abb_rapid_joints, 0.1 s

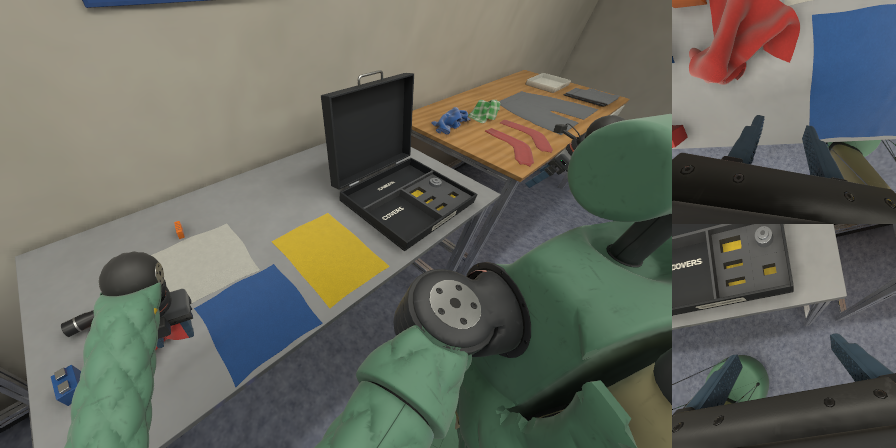R joints 111 88 -97 141 -88 75 -156, 520 -361 235, 36 22 -91, 50 -86 0, 110. L joints 99 132 -90 129 -90 99 8, 230 730 144, 1 0 -100, 19 -98 0, 49. Torso joints 597. Base. Camera -131 481 772, 70 -18 -69, -22 -98 4
T_ROB_R: MoveAbsJ [111.3,88.3,-96.7,141.2,-88.1,75.5,-156.0], vmax, fine, tool0;
T_ROB_R: g_MoveTo 110.0;
T_ROB_L: MoveAbsJ [99.3,132.5,-89.9,129.5,-90.5,98.9,8.2], vmax, fine, tool0;
T_ROB_L: g_MoveTo 48.9;
Set_torso [597.3];
Set_base [0.0,0.0,0.0];

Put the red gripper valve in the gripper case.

T_ROB_R: MoveAbsJ [111.1,88.3,-96.8,141.2,-88.4,75.3,-156.0], vmax, fine, tool0;
T_ROB_L: MoveAbsJ [99.2,136.0,-89.5,125.7,-91.4,99.1,4.3], vmax, fine, tool0;
Set_torso [599.1];
